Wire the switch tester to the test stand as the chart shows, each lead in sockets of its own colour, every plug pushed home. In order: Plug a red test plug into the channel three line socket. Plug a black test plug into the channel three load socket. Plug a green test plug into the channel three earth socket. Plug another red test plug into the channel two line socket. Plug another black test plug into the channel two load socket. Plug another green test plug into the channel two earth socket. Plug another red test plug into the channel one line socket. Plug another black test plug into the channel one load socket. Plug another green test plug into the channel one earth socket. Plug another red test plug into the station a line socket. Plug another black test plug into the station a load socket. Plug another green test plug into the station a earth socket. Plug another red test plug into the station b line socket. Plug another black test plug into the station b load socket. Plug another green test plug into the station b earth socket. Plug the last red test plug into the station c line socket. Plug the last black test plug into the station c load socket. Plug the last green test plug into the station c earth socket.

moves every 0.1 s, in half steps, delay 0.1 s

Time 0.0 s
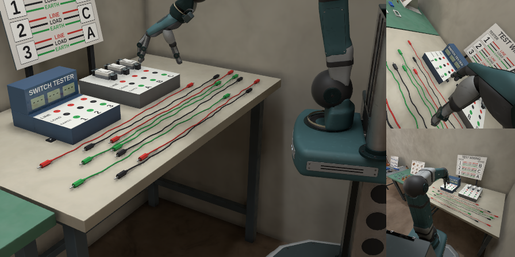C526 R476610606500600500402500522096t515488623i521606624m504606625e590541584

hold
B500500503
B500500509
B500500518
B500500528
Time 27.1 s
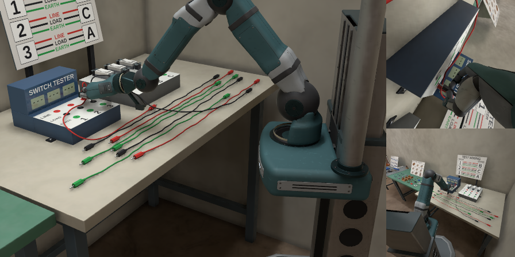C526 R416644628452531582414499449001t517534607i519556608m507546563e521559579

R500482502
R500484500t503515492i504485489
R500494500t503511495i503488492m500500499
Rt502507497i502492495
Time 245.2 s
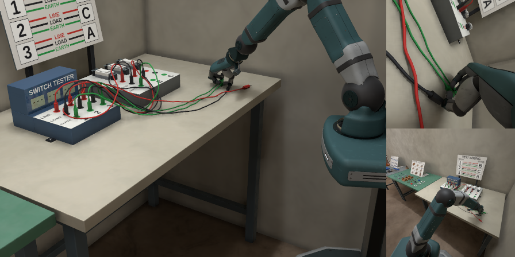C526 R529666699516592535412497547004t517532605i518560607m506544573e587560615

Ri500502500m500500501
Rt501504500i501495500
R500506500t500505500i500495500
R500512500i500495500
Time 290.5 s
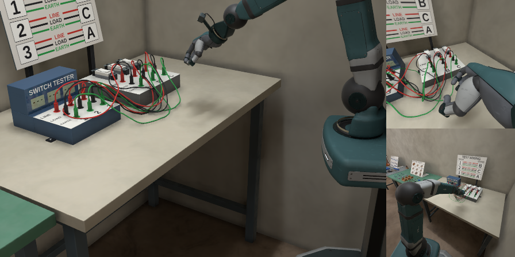C526 R494625634449581470475519595019t517523607i517571608m506543574e600544581

R483498454497484484500
hold
hold
R497498496
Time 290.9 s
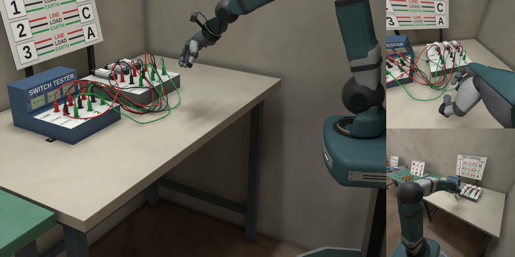C526 R492625629456583466470522593019t517523607i517571608m506543574e599544581

hold
hold
hold
hold
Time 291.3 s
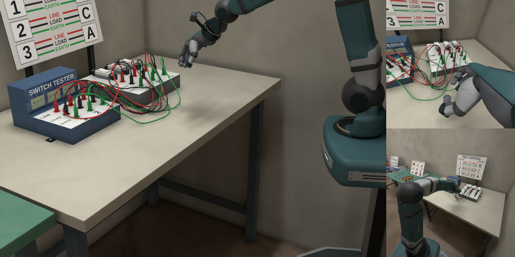C526 R492625628456583466470522593019t517523607i517571608m506543574e599544581

hold
hold
hold
hold
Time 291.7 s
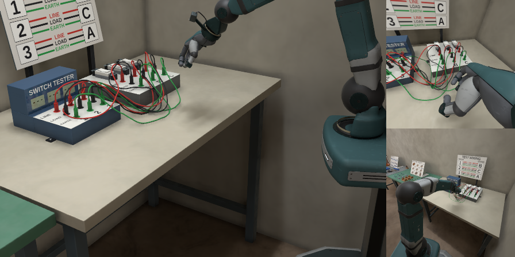C526 R492625628456583466470522593019t517523607i517571608m506543574e599544581

done
